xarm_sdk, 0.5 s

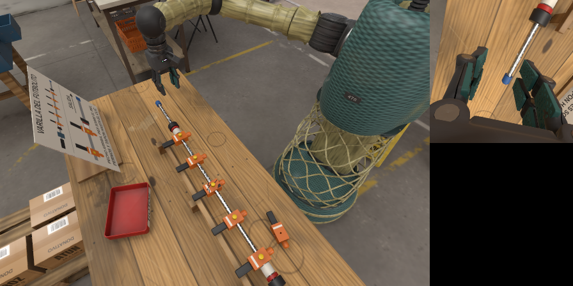R 678 -494 201, 0 1 -100, 100 -6 0, 50. Base. Camera 983 157 734, -38 -48 -79, -75 66 -4
arm.set_servo_cartesian([677.6, -494.1, 200.8, -179.7, -0.4, 86.6])
arm.set_gripper_position(376)
base.move(0.0, 0.0, 0.0)

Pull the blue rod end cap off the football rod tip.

arm.set_servo_cartesian([703.2, -572.0, 172.4, -179.9, 0.1, 79.8])
